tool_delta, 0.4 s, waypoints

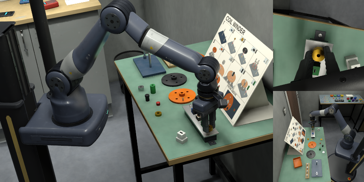R 157 913 1276, 0 100 -1, -74 0 -68, 23. Base. Camera 968, -5 50 86, 99 10 0

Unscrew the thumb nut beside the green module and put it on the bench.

R500500486500499499477 B500500500
